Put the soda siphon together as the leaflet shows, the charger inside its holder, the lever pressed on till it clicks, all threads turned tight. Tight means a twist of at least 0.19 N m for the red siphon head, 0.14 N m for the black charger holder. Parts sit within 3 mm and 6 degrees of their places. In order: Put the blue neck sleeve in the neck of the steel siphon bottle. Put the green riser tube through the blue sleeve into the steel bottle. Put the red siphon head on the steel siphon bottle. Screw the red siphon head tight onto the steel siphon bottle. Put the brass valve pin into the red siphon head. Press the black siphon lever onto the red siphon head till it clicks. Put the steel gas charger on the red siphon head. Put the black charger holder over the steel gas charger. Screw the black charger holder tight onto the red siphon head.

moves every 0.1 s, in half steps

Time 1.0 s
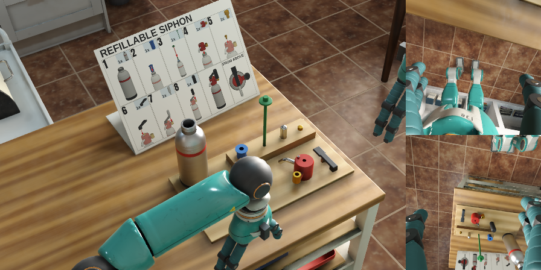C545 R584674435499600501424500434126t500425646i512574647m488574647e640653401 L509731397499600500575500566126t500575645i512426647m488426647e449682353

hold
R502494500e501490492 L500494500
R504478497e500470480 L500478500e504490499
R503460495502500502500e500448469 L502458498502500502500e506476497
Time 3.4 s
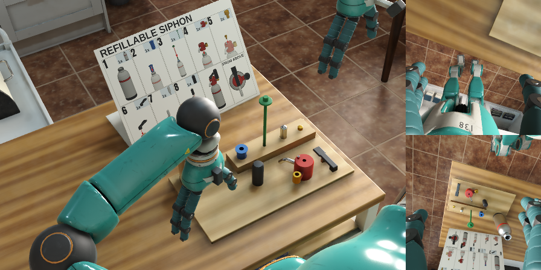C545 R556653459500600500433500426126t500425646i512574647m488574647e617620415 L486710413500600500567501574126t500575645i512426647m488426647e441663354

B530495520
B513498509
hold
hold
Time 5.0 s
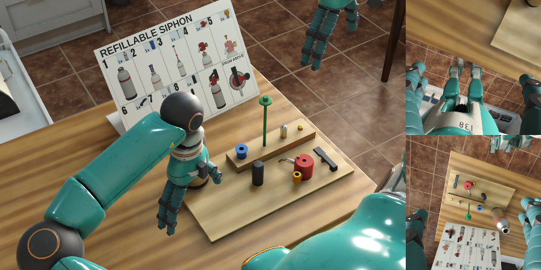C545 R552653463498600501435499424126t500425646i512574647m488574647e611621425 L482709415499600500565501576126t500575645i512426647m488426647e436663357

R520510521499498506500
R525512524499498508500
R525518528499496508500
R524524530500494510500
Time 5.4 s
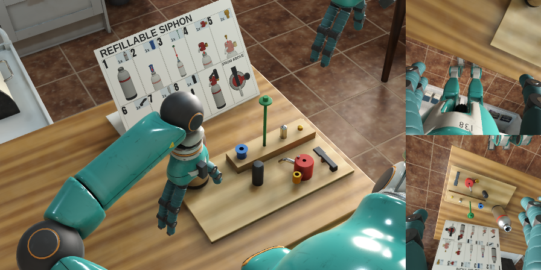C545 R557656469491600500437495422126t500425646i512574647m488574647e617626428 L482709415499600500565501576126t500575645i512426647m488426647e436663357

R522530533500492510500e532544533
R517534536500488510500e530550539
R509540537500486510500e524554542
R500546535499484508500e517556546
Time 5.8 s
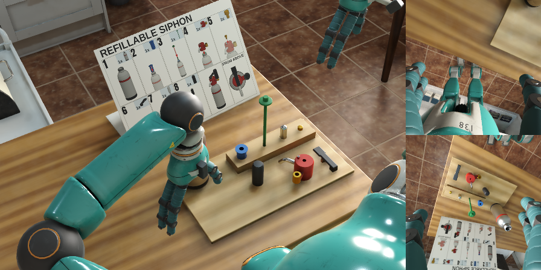C545 R560664477483599499445490417126t500425646i512574647m488574647e623637436 L482709415499600500565501576126t500575645i512426647m488426647e436663357

R488550533501480508500e509558549
R475550531501478508500e500558553
R460550526503474506500e486556555
R447548520505472505500e476552557
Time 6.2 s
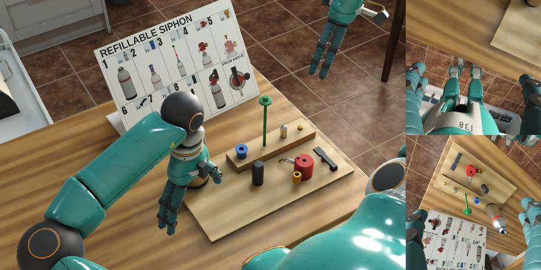C545 R553676483479598497461489409126t500425646i512574647m488574647e623649447 L482709415499600500565501576126t500575645i512426647m488426647e436663357

R441542511505474503500e469544552
R445532498500482500500
R451530487495488497500
R454522482493492495500e465512529
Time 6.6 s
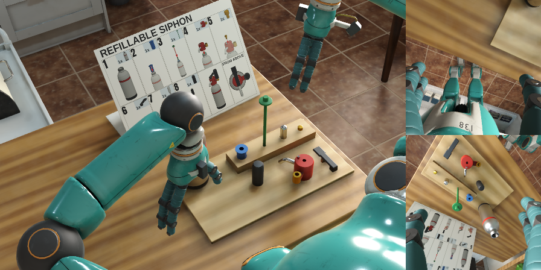C545 R542683482480598493473487405126t500425646i512574647m488574647e616657457 L481709415499600500565501576126t500575645i512426647m488426647e436663357

R454518480495494495500e462504525
R455512476499494494500e461498521
R457512475501494492500e457494520
R461504475502494491500e460488515
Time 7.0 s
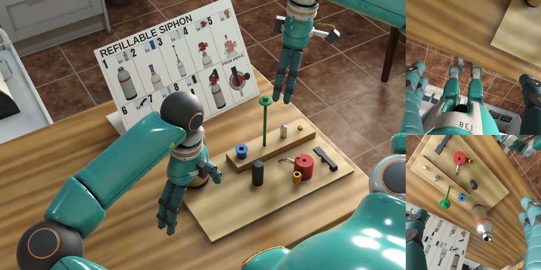C545 R532685477485599491477488404126t500425646i512574647m488574647e608657463 L482709415499600500565501576126t500575645i512426647m488426647e436663357

R463502476502494489500e463484511
R467500478504494491500e463482509
R472498479506496491500e467482506
R478498482506496491500e468482504
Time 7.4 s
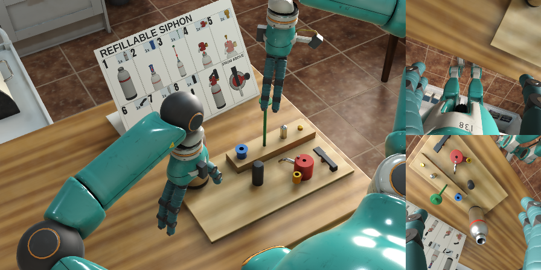C545 R526685473493600494480493402126t500425646i512574647m488574647e599653465 L481709415499600500565501576126t500575645i512426647m488426647e436663357

R481496483507496493500e472480501
R485498484507498493500e479480498
R488494488505498495500e481480497
R490496492505498495500e487488498
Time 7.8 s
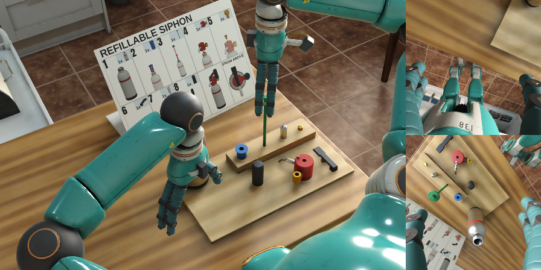C545 R522685470498600498481498402126t500425646i512574647m488574647e594649465 L481709415499600500565501576126t500575645i512426647m488426647e436663357

R495496495e487488498
R495500497502500498500e492494499
R498494498502500500500
R500502498
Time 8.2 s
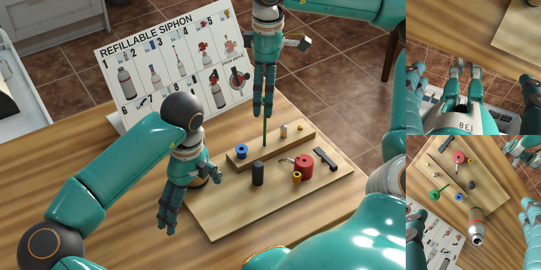C545 R522684469500600500482500402126t500425646i512574647m488574647e593647464 L482709415499600500565501576126t500575645i512426647m488426647e436663356

hold
hold
hold
Le500490498
Le504466491
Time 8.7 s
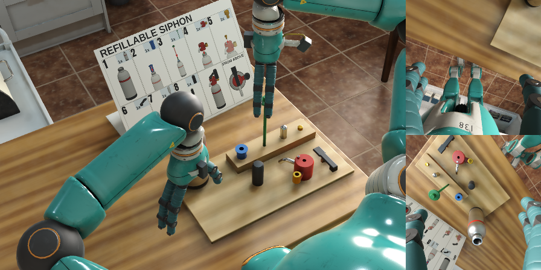C545 R522684469500600500482500402126t500425646i512574647m488574647e593647465 L482709415499600500565501576126t500575645i512426647m488426647e436662356

L502500500e510444486
Le516434485
Le518440487
L500500500e522438486
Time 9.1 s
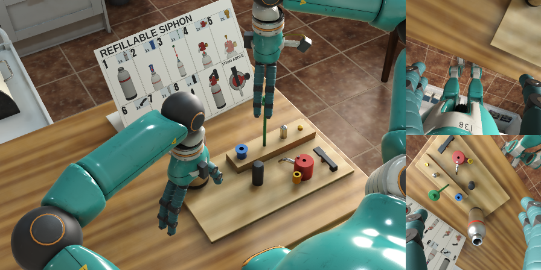C545 R522684469500600500481500402126t500425646i512574647m488574647e593647465 L482709415499600500565501576126t500575645i512426647m488426647e439649353

Le526440487
L500502498501498496500t500494500i500506500m500506500e520454486
L500498500505496485500t500488500i500512500m500512500e496482478
L498500500509490474500t500488500i500512500m500512500
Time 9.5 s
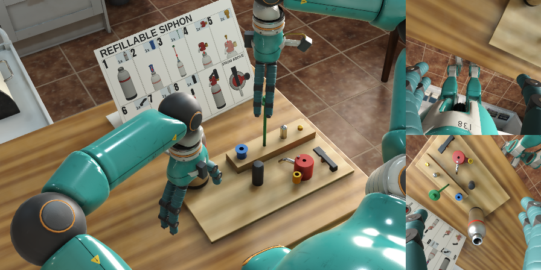C545 R522684469499600500482500402126t500425646i512574647m488574647e593647464 L482709415504600502564496577119t500569646i512433647m488433647e442640350

L494504501515482459500t500490500i500511500m500511500
L493504505518476446500t500493500i500504500m500504500
L494506511520468433500i500504500m500504500
L495510517521460427500t500500501i500505500m500505500
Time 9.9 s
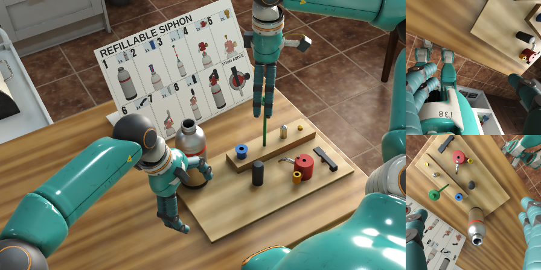C545 R522684469500600500482500402126t500425646i512574647m488574647e593647464 L482710417539590518542465584099t500558646i512442647m488442647e427652338

L496514521519454427500t500506500i500500499m500500499
L498516525517452428500t500499500i500502500m500502500
L499516529513452428500t500480500i500514501m500514501
L500518533512448431500t500496499i500501500m500501500
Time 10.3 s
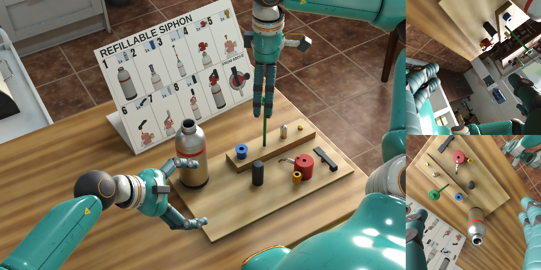C545 R522684469500600500482500402126t500425646i512574647m488574647e593647464 L482713422568556547487447583091t500555647i512447647m488447647e417674324

L501520536508446431500i500497500m500497500
L503522540504444434500
L504524546499440437500
L505524552493436440500
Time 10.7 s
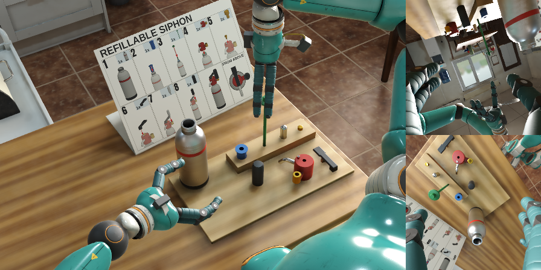C545 R522684469500600500482500402126t500425646i512574647m488574647e593647464 L482717432561522576432465564095t500557645i512445647m488445647e416692319

L506524556488436447500e510502555
L505524560482436459500e517480582
L501528561476436472500
L501524559472436483500
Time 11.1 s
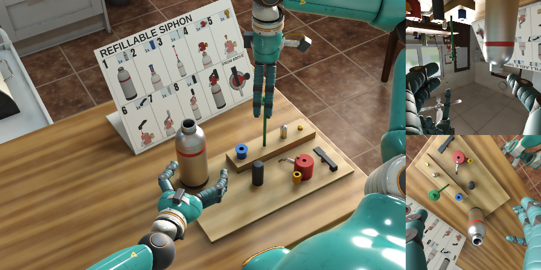C545 R522684469500600500481500402126t500425646i512574647m488574647e593648465 L483722445525518595404498526096t500557645i512444647m488444647e420690335

L502522557468438492500
L502520553465442498500
L500518547470452502500
L499516541478464502500
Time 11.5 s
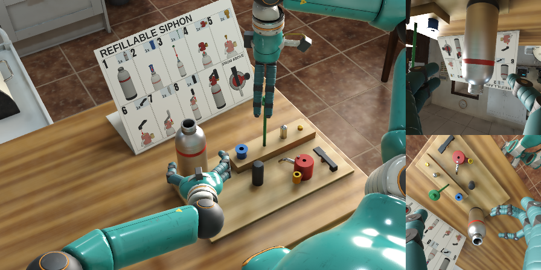C545 R522684469500600500482500402126t500425646i512574647m488574647e593647465 L482727456487539591401502485096t500557645i512444647m488444647e434682358

L496514535488478502500
L497510527494488501500
L496506513
L499500504
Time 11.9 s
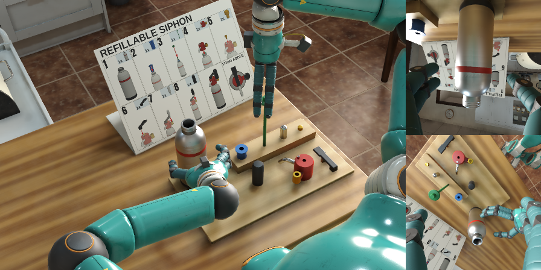C545 R522684469500600500482500402126t500425646i512574647m488574647e593647465 L482730461476544587404500474096t500557645i512444647m488444647e440682365

hold
hold
R506504511t500506500i500494500m500494500 L496512513
R511510524t500512500i500488500m500488500 L493522530e514510512
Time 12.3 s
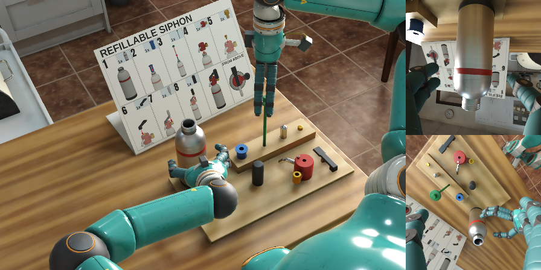C545 R522685471500600500481500402124t500429646i512570647m488570647e593648465 L481731463476544587404500474096t500557645i512444647m488444647e440682365

R514530542t500511500i500489500m500489500 L490532545e521516516
R514550552t500509499i500490499m500490499 L487532553
R505568560t500507500i500489500m500489500 L487532549
R489576561t500506500i500489500m500489500 L489522539t500494500i500503500m500503500
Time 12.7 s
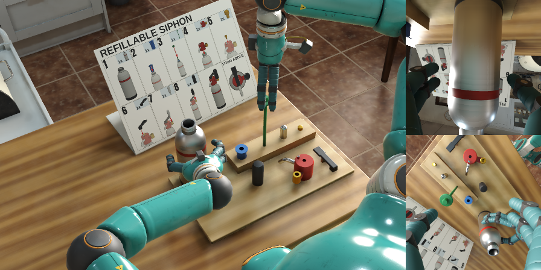C545 R524696482500600500481500402097t500441646i512555647m488555647e596651465 L479738473476544587404500474096t500557645i512444647m488444647e445687369

R469582551t500506500i500488500m500488500 L494510521t500486500i500511500m500511500
R454584539500500500500t500507500i500489500m500489500
R447588524t500507500i500489500m500489500e450516517 Lt500492500i500511500m500511500
R449594511t500508500i500488500m500488500 L500500500i500511500m500511500
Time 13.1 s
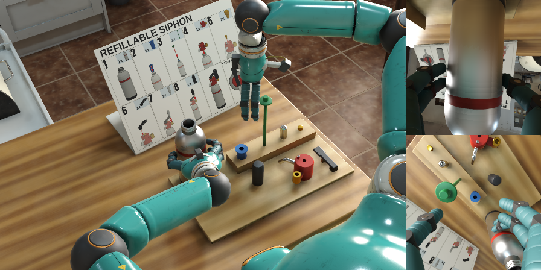C545 R515715490501600499481500402076t500449646i512542647m488542647e587655469 L478739475477544587403500474072t500545646i512456647m488456647e446688370

R458596502t500509500i500488500m500488500 Lt500510500i500511500m500511500
R467598500t500509500i500495500m500495500 Lt500510500i500512500m500512500
R481598497t500509500i500495500m500495500 Lt500490500i500508499m500508499
R489588498t500509500 Lt500471496i500516496m500515496
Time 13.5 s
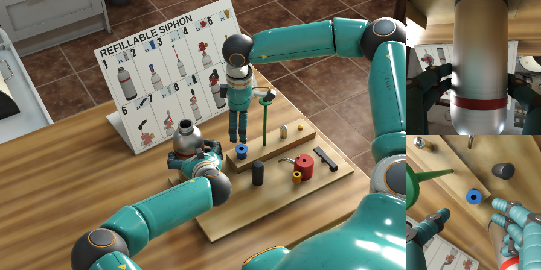C545 R509736490501600500481500402057t500460646i512533647m488533647e579662472 L478738475477544587403500474067t500549646i512465647m488465647e446688370

R496566499t500502499i500496499m500496499 Lt500459491i500523493m500522493
R500544498t500514497i500487497m500487497 Lt500465492i500526493m500526493
R502522500t500505500i500499500m500499500 Lt500462491i500532491m500532491
Rt500502500i500500501m500500501
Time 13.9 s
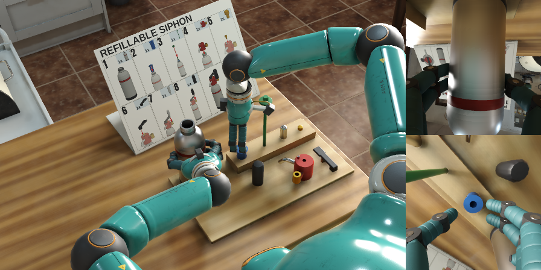C545 R508745490500600500481500402041t500469645i512527646m488527646e578666473 L478738475476544587403500474064t500545645i512464647m488464646e446688370

Rt500499501i500505501m500505501
hold
R500502500i500502500m500502500
R502510502
R504518501
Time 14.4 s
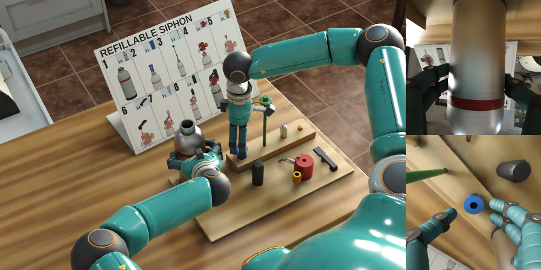C545 R509746490500600500481500402045t500468645i512530646m488530646e578666473 L478738475477544587403500474064t500545645i512464647m488464646e446688370

R504524501
R502528502e494504501
R500528500
R498522498
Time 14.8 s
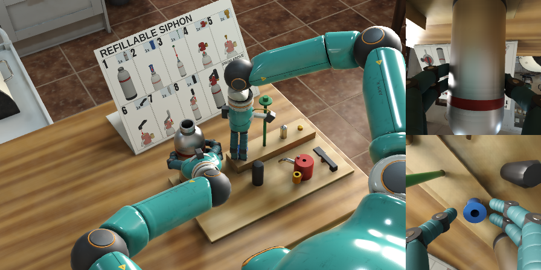C545 R509752490500600500482500402045t500468645i512530646m488530646e577668474 L478738475477544587403500474064t500545645i512464647m488464646e446688370

R500514500
hold
hold
Rt500504500i500496500m500496500
Rt500512500i500488500m500488500
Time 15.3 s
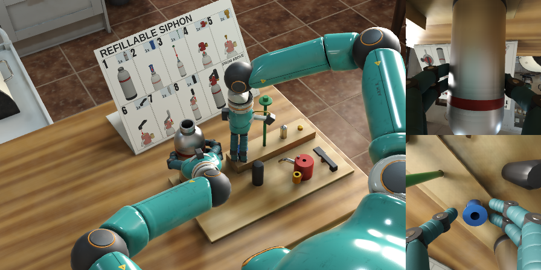C545 R509753490500600500481500402041t500470645i512528646m488528646e577669474 L478738475477544587403500474064t500545645i512464647m488464646e446688370

Rt500512500
Rt500512500i500488500m500488500
Rt500503499i500498499m500498499
Rt500507497i500494498m500494498
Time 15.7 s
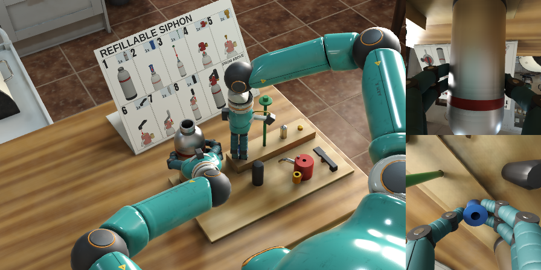C545 R509753490500600500481500402020t500481645i512519646m488518646e577669474 L478738475477544587403500474064t500545645i512464647m488464646e446688370

Rt500512495i500490497m500491497
Rt500515494i500488496m500489496
Rt500513495
R500494500t500513495i500488496m500489497
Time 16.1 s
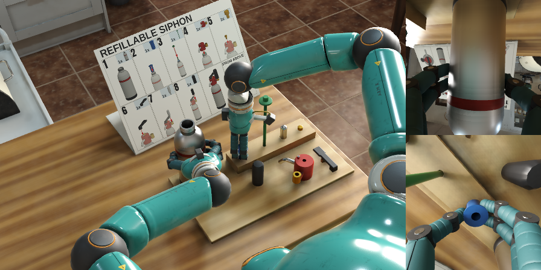C545 R509753490500600500481500402016t500484644i512517646m488516646e577669474 L478738475477544587403500474064t500545645i512464647m488464646e446688370

R500486500500502500500
R500472500
R500464500500500500500
R500466500
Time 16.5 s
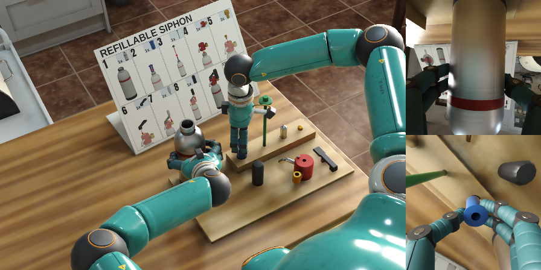C545 R509747490500600500481500402016t500484644i512517646m488516646e578667474 L478738475477544587403500474064t500545645i512464647m488464646e446688370

R500472500
R502484500
R500494500
hold
hold
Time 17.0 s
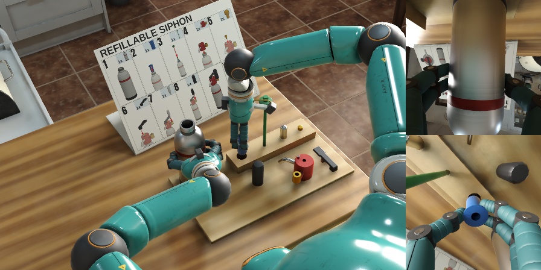C545 R509744490500600500481500402016t500484644i512517646m488516646e579665473 L478738475477544587403500474064t500545645i512464647m488464646e446688370

R498484500
R498466498
R493442497498500500500
R487424494
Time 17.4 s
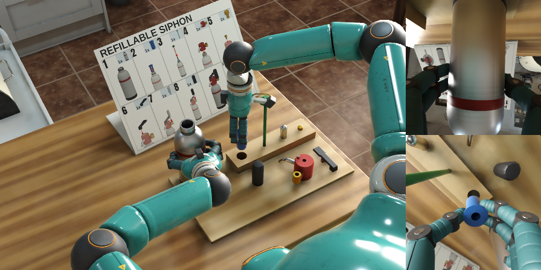C545 R509737490500600499481499402016t500484644i512517646m488516646e579663473 L478738475477544587403500474064t500545645i512464647m488464646e446688370

R476408490498500500500
R467404486496500501500e474464491
R456404482
R449406479498500500500
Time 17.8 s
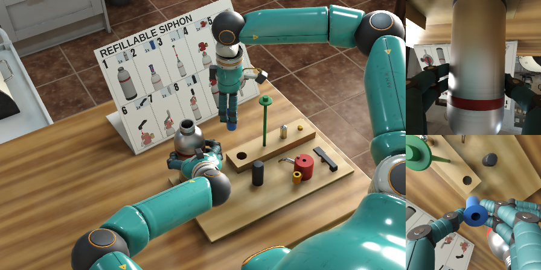C545 R502716487499600497481497402016t500484644i512517646m488516646e574656471 L478738475476544587403500474064t500545645i512464647m488464646e447688370

R443416476498500498500
R436418475498500500500
R432428472498500500500
R433442470498500500500
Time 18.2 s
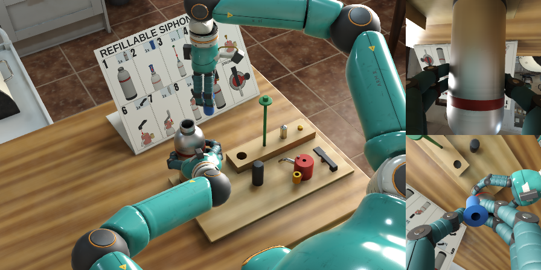C545 R488699482499600495481495402016t500484644i512517646m488516646e561651468 L478738475476544587403500474064t500545645i512464647m488464646e447688370

R445472476498500500500
R456496482498500500500
R474518491
R489528496
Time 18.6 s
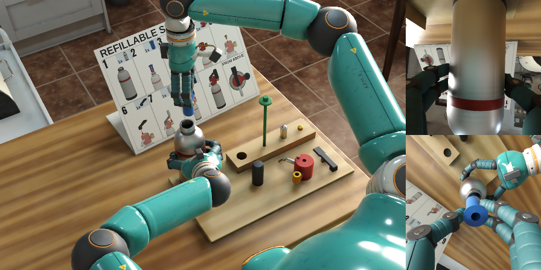C545 R478697478499600494481494402016t500484644i512517646m488516646e551650465 L478738475476544587403500474064t500545645i512464647m488464646e447688370

R500522498
hold
R500500500
hold
R500502500
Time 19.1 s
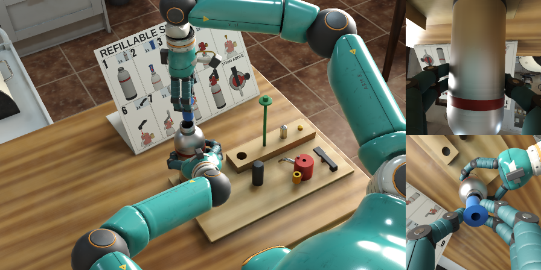C545 R478699478499600494481494402016t500484644i512517646m488516646e551651466 L478738475477544587403500474064t500545645i512464647m488464646e447688370

R495510497
R493518495498500500500
R493518495
R498514498
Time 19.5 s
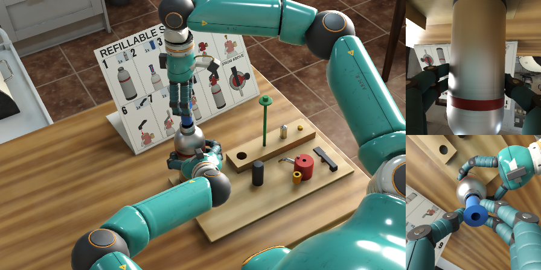C545 R477702477499600493481493402016t500484644i512517646m488516646e550653466 L478738475477544587403500474064t500545645i512464647m488464646e447688370

R500512500
R500510500
R500508500
R500508500
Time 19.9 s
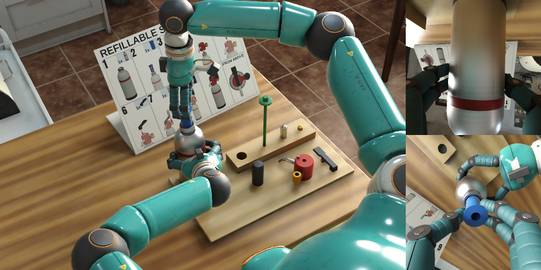C545 R477704477498600493481493402016t500484644i512517646m488516646e551653467 L478738475477544587403500474064t500545645i512464647m488464646e447688370

R500508500
hold
hold
R500498500
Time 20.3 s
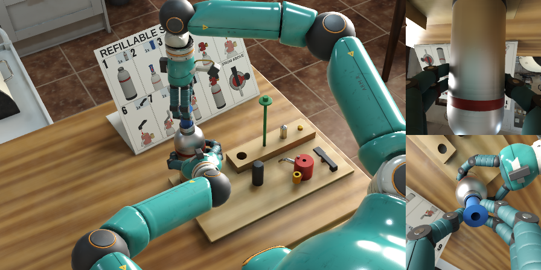C545 R477704477498600493481493402015t500484644i512517646m488516646e551653467 L478738475477544587403500474064t500545645i512464647m488464646e447688370

R500488500
R498480500t500512496m500489496
R498478500
R500486500
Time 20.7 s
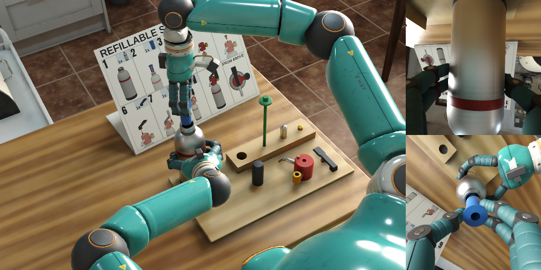C545 R477701477498600493481493402016t500483645i512517646m488516646e550652466 L478738475477544587403500474064t500545645i512464647m488464646e447688370

hold
hold
hold
R500510498502500498500
R499518496
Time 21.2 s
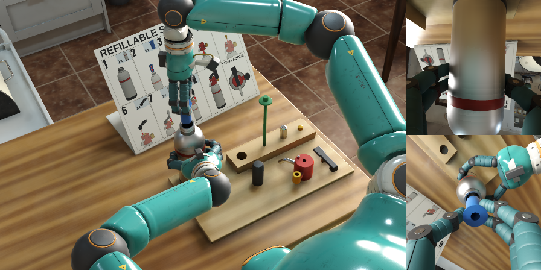C545 R477701477499600494481493402016t500483645i512517646m488515646e550652466 L478738475476544587403500474064t500545645i512464647m488464646e447688370

R498518498502500498500
R500512500
R500510500
R500510500
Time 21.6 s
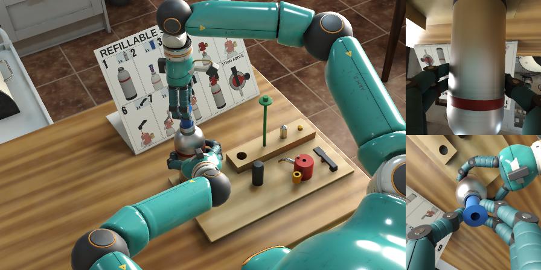C545 R477704476500600494481494402016t500483645i512516646m488515646e550653466 L478738475477544587403500474064t500545645i512464647m488464646e447688370

R500508500
hold
hold
R500498500
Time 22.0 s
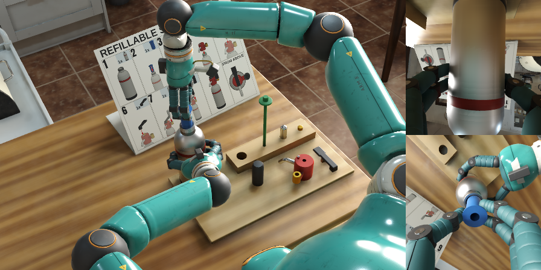C545 R477705476500600494481494402015t500483645i512516646m488515646e550653466 L478738475477544587403500474064t500545645i512464647m488464646e447688370

R500488500
R498480500
R498478500
R500486500
